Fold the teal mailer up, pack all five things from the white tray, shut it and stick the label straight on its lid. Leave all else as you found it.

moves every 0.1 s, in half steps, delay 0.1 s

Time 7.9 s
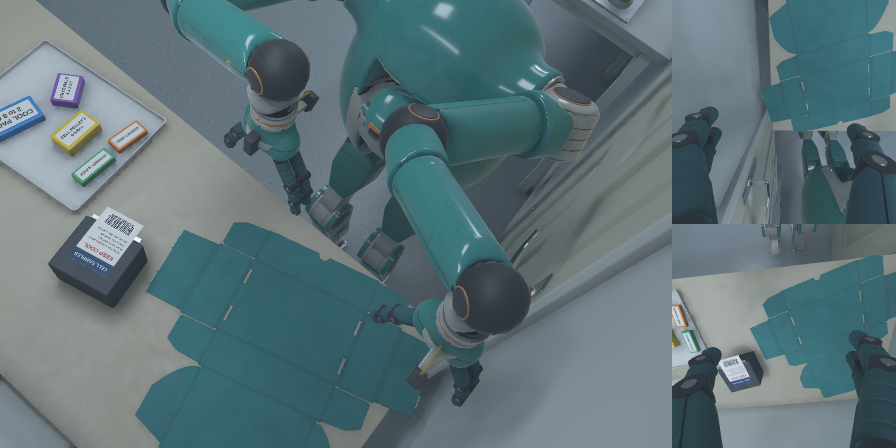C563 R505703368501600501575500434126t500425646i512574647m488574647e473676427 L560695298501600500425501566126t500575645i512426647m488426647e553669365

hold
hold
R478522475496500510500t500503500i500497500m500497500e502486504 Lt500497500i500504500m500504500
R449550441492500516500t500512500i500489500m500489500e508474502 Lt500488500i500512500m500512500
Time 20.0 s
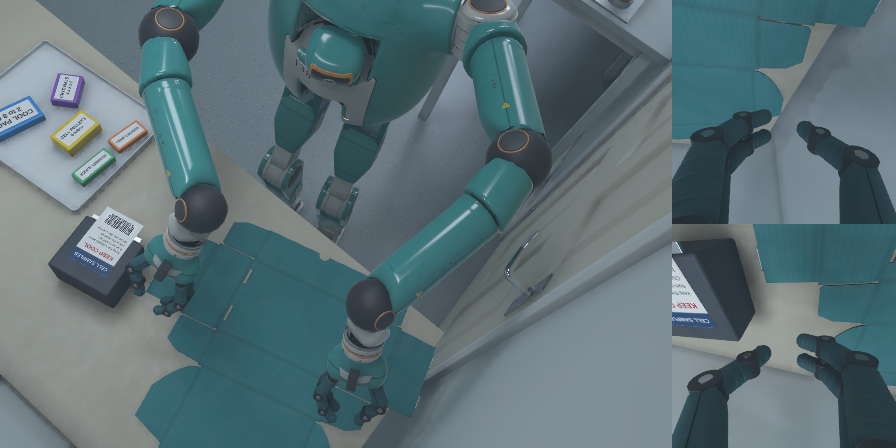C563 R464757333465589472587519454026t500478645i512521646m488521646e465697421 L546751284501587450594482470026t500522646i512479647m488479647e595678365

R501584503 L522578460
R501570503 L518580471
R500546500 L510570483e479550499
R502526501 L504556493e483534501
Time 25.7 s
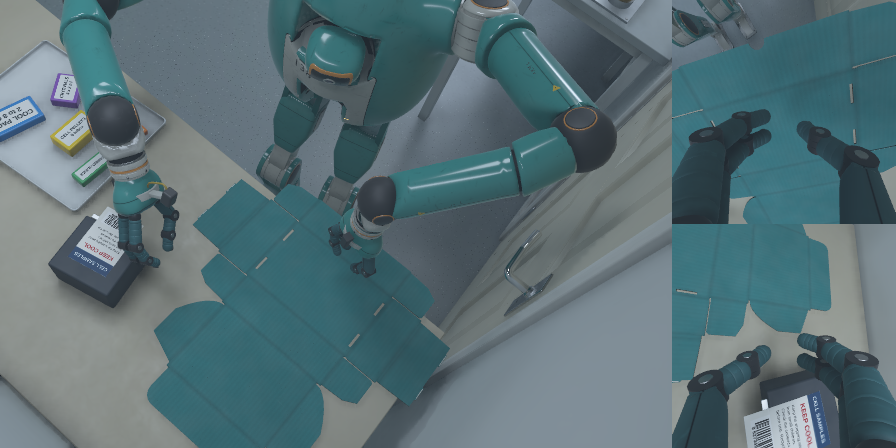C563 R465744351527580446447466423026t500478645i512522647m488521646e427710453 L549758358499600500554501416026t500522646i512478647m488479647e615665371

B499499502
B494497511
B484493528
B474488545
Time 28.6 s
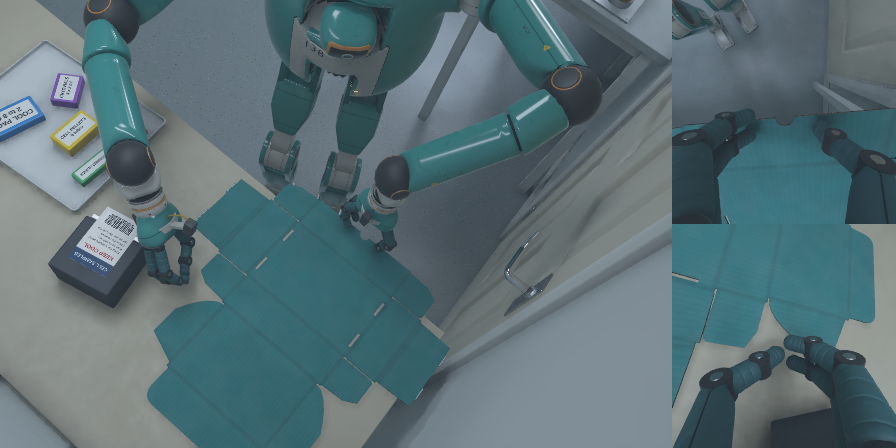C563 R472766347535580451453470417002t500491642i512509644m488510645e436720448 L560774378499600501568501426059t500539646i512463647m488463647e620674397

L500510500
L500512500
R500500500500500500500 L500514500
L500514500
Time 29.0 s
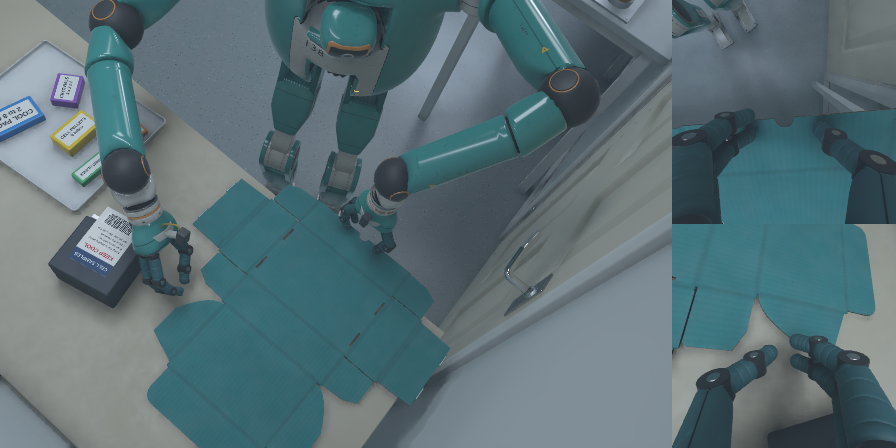C563 R472768346536579450450471419012t500485645i512514646m488514646e437721449 L560775378500600500568500427059t500539646i512463647m488463647e620675397

L500514500
L502514501
L502512501
L502508501t500500499
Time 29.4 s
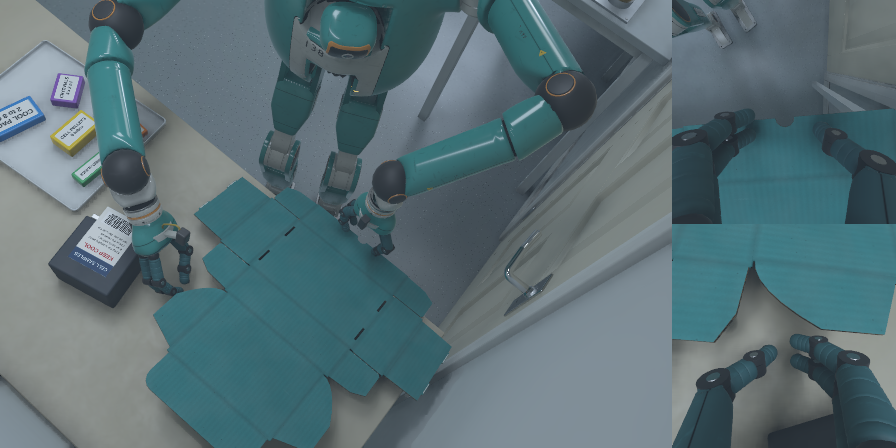C563 R472768346536579450450471419012t500484645i512514646m488514646e437721449 L560778378500600500568500426059t500539646i512463647m488463647e619677396

hold
hold
L500504500t500501500
hold
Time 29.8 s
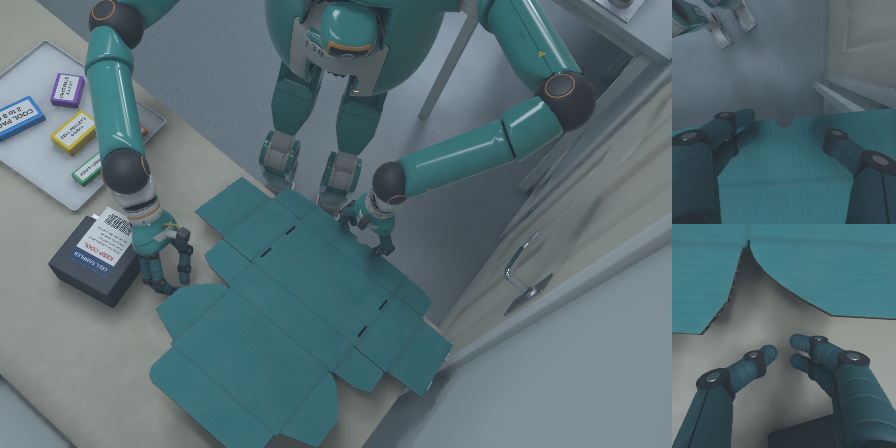C563 R472768346536579450450471419012t500484645i512514646m488514646e437721449 L560778378499600500568501426059t500539645i512463647m488463647e619677396

R509502489495498497500
R529508471484492488500 Lm500499500
R547512458476488481500 Lt500501501
R552512452475488480500
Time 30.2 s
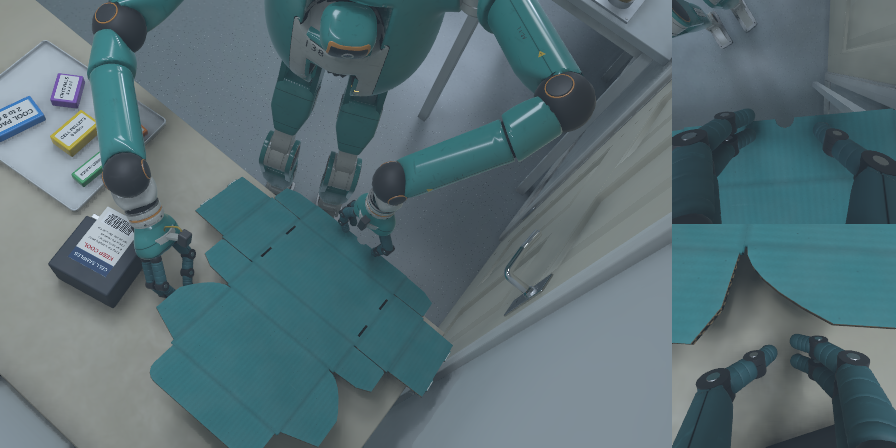C563 R476769342542572446451468419013t500484646i512514646m488514646e441726447 L560778378499600500568501426059t500539645i512463647m488463647e619677396

R554508451475488480500
R551508451475488480500
R540506461480492483500 L502498501
R521504480489496491500 L502492501
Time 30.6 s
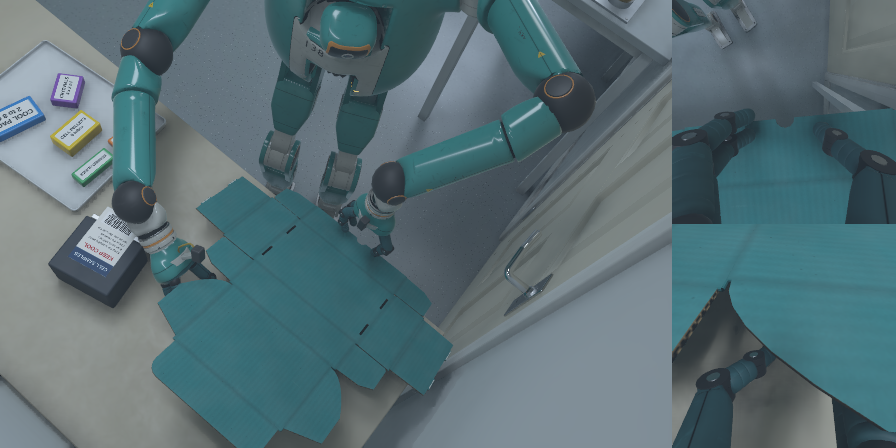C563 R488770331558554439453461421013t500484646i512514646m488514646e454731441 L560778378500600500568501426059t500539646i512463647m488462647e619677396

L500486500
L500484500
L500484500t500499500
L500486500
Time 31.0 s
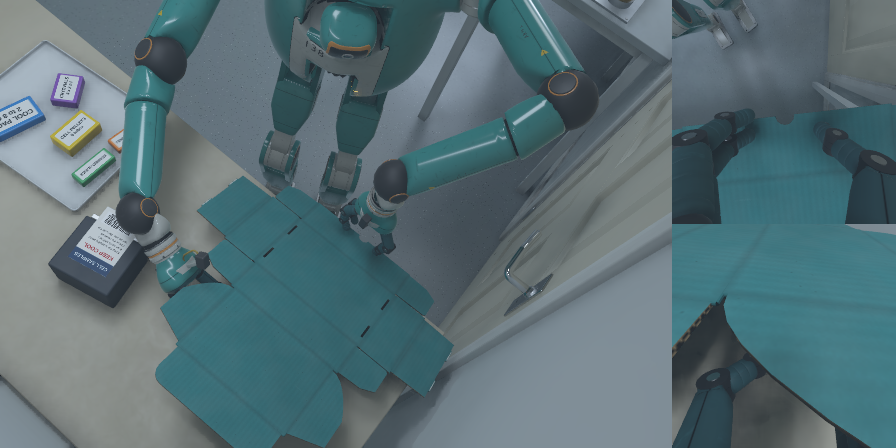C563 R489771330560550438452459422013t500484646i512514646m488514646e456732440 L561775378499600501568501426060t500540646i512463647m488462647e620675397

R500500500 L498478499499500502500
Ri500501501 L495460497498500503500
L487456487493502512500
L468472471484502526500e523488509
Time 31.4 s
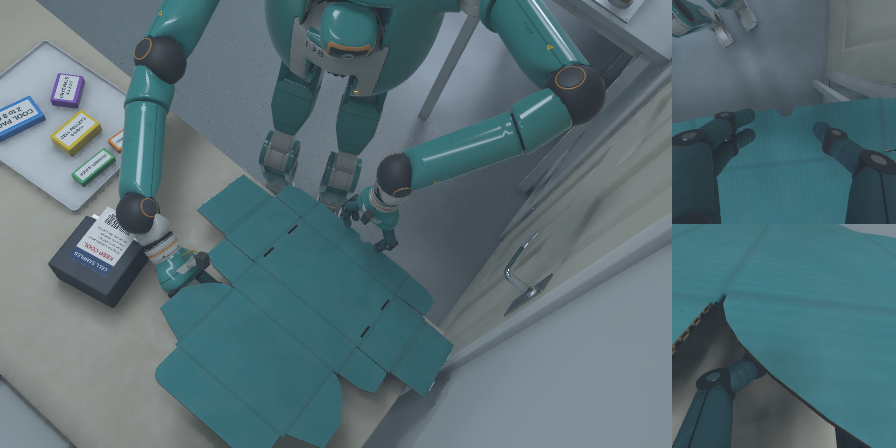C563 R489770330560550438453459422013t500484646i512515647m488514646e456732440 L559769378497600499568501426059t500539646i512463647m488462647e623672399

L455490459477502538500e525502506
L447498449473502544500e524516503
L443498444468502548500e527528502
L439496442467502550500
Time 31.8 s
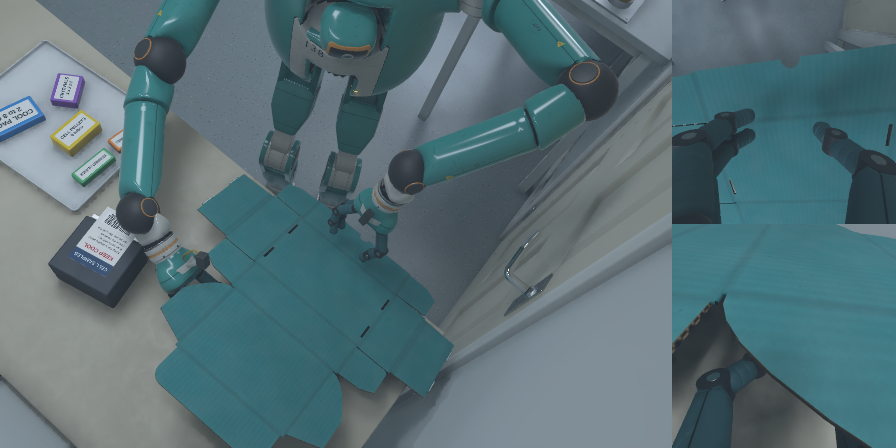C563 R489771330560550438452459422013t500484646i512515647m488514646e456731440 L549766367469593481565507424059t500539646i512463647m488462647e628674399

Ri500499499 L449502453472504546500
L463510468477502538500
L481520481480500532500
L493534493481498531500
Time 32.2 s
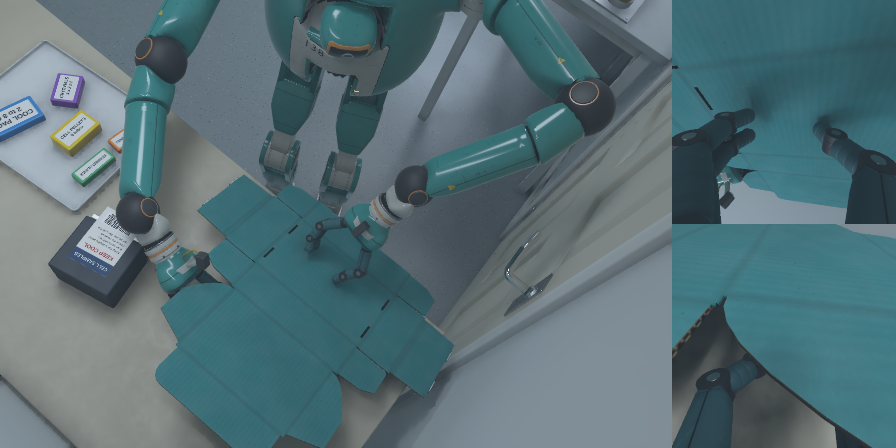C563 R489771330560550438452460422013t500484646i512514646m488514646e456731440 L538767358442574466561511421059t500539646i512463647m488462647e634688399

L502540497484496526500
L505536499491496515500t500501500
L504532500496498510500
Ri500501500 L503532502499498506500
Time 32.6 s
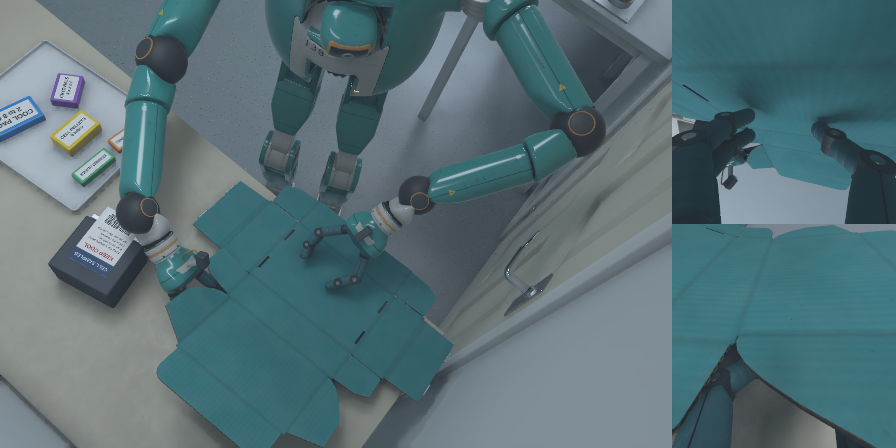C563 R489771330560550437452459422013t500484646i512514646m488514646e456732440 L537772357432560457560512421057t500537645i512463647m488462647e642706403

L503530502500498504500t500503500
hold
L503518502504498500500t500504501
hold
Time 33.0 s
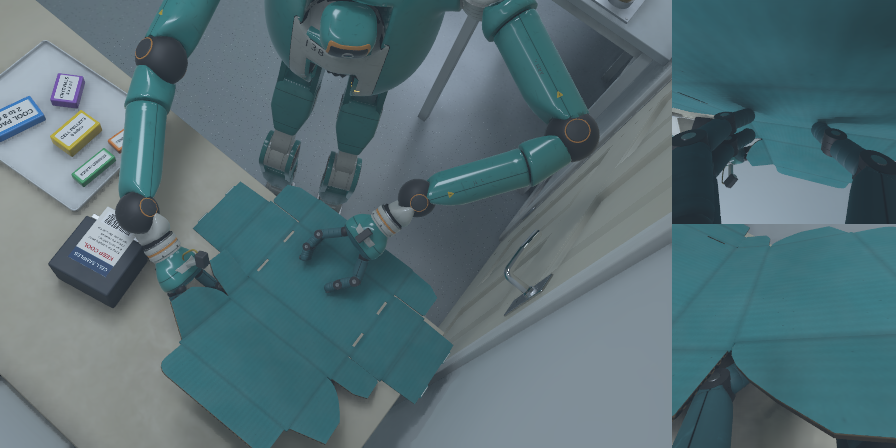C563 R489771330560550437452459422013t500484646i512515646m488514646e456732440 L537774358430557456560512421058t500537645i512463647m488462647e643710405

Ri500500501
R506494501498492503500 Lt500504501
R516482508490476508500 Lt500505501
R525474513484464511500
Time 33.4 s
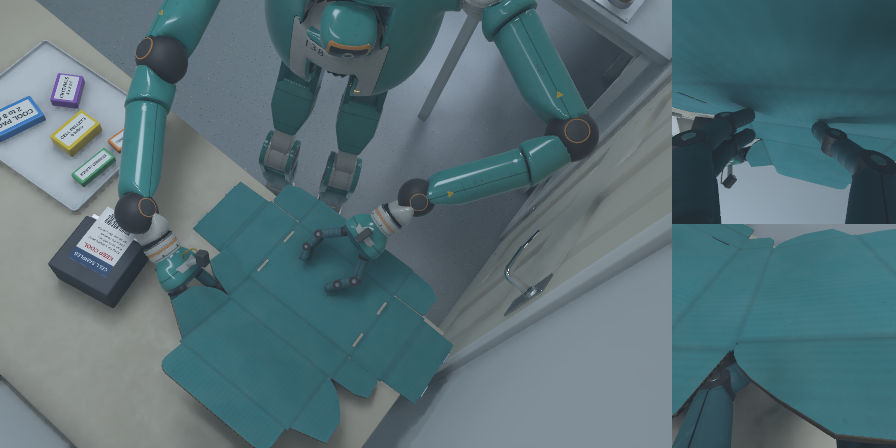C563 R491769331564549441460455420013t500485645i512515647m488514646e457731440 L537774358431557455560511421058t500537645i512463647m488462647e643711405

R528474515480458514500
R528480519480458514500t500499500 Lt500505501i500499500
R528488527477462511500i500499499
R525496532474464512500 Lt500506501
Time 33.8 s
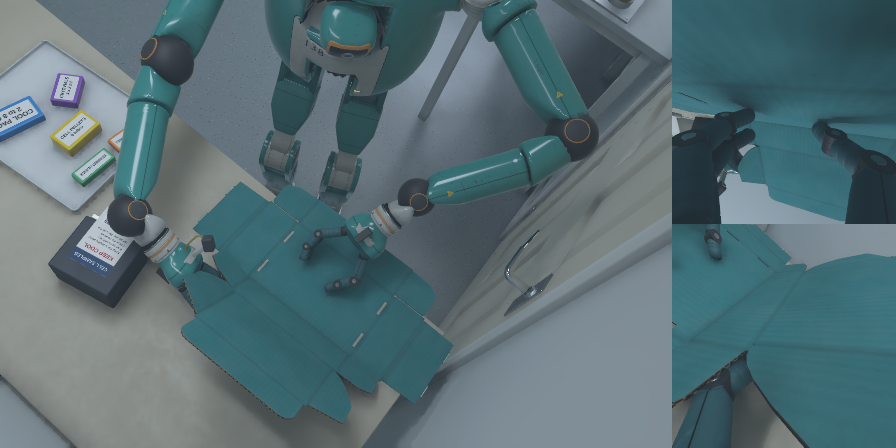C563 R496765336576546453488439421013t500484645i512515647m488514646e460728437 L537774358431557455560511421058t500538645i512462647m488462647e643711405

R524500533472462516500
R525498532472462516500
R526496530476462516500 Lt500506501
R527494528481464519500
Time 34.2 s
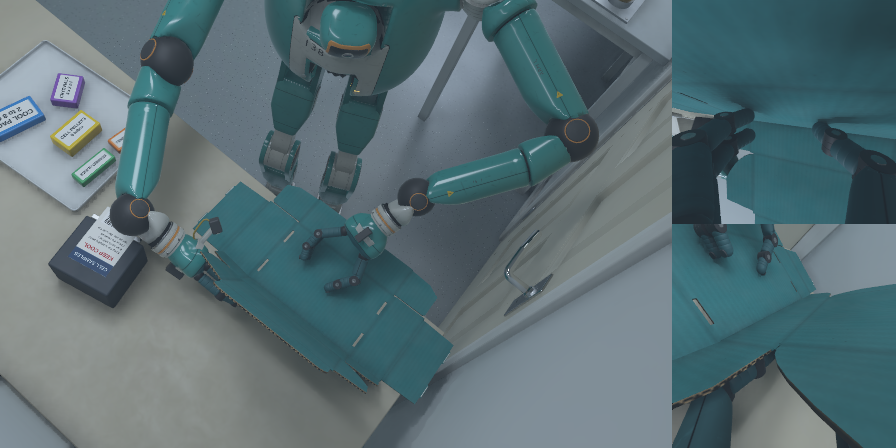C563 R502764344582546466516425436015t500484646i512517647m488514646e460728437 L537774358431557455560511421059t500538645i512462647m488462647e643711405

R530492528487468520500i500496499e490490496
R532494529494476522500t500501500e483492501
R532496529502486524500i500496499 Lt500507501
R532498529507494527500i500496499
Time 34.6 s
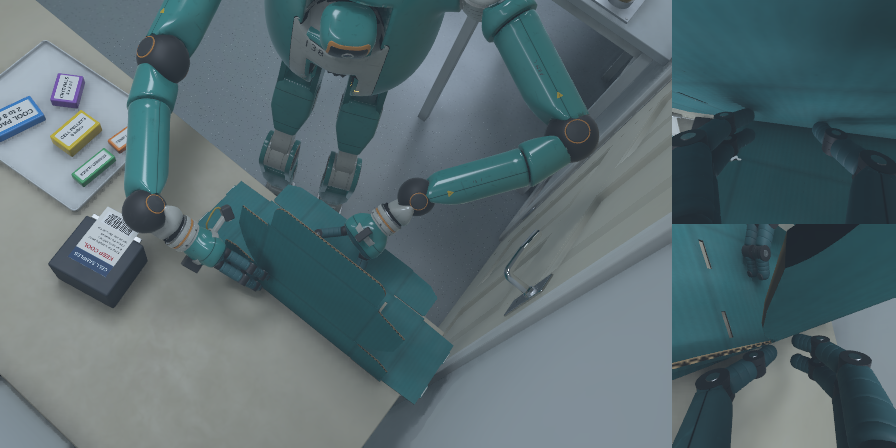C563 R508762350578558478539426445012t500485645i512514646m488514646e457727437 L537774358431557455560511421060t500539646i512462647m488462647e643711405

R531510530509502531500i500498500
R521510520506502520500t500498501i500500501
R499504497497496498500i500502501
R480500479489490484500t500495502 Lt500504500
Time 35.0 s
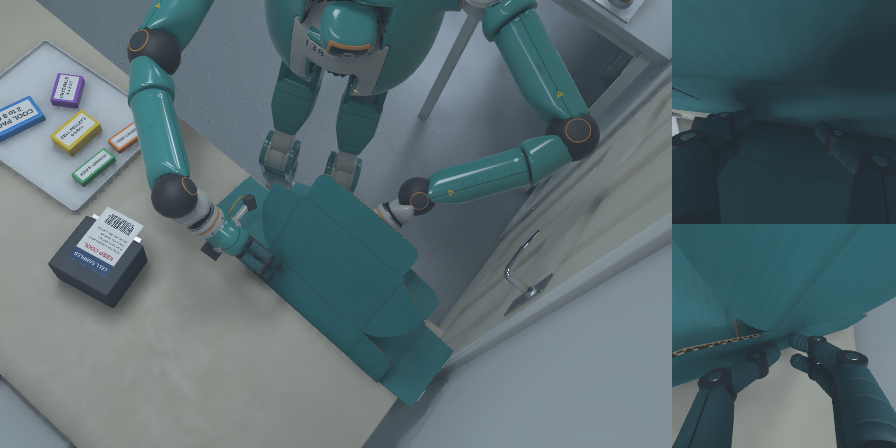C563 R511763354571568479549432445010t500487645i512513647m488514646e454726438 L538774358431557455560511421061t500541646i512462647m488462647e643711405

R472504473485490482500i500501500 Lt500503500
R469506474482492484500t500498500
R467508477482494487500t500500499
R465510484484496492500 Lt500499501i500502500m500502500
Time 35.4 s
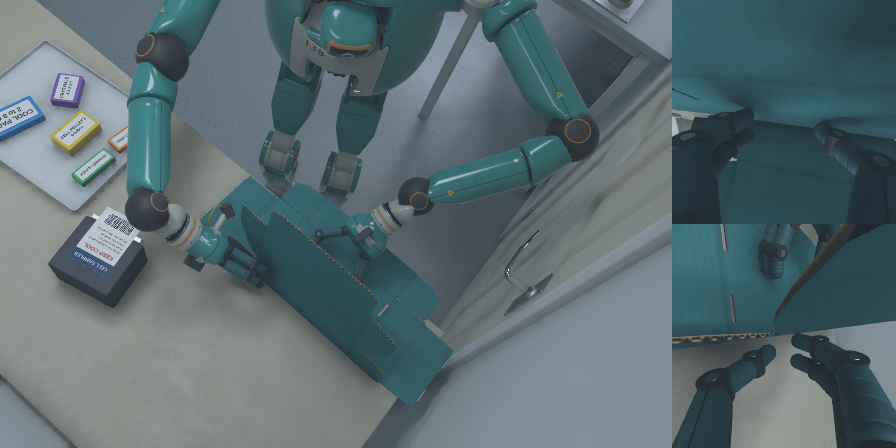C563 R504764348580555476543420457014t500483646i512516647m488514646e458726436 L537774358431557455560511421061t500540645i512462647m488462647e643711405

R465514495484500500500t500501500 Lt500495500i500505500m500505500
R464516506487504506500i500499499 Lt500492499i500506499m500506499
R462516512488506509500i500499499 Lt500494499i500505499m500504499
R464514513486506508500i500499499 Lt500496500i500503500m500501500
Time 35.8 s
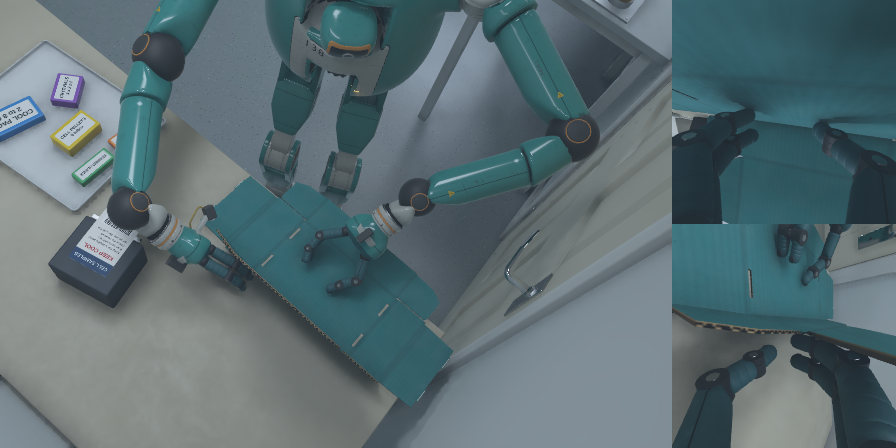C563 R497767349578554469544417466013t500484646i512514646m488514646e453730441 L538774357431557455561511421055t500537645i512464646m488467646e643711405

R466514521486504508500 Lt500498500i500501500m500498500
R466512529487504511500 Lm500497500
R468512534487506513500 Lt500500501m500497500
R476508528489504510500i500501501 Li500500501
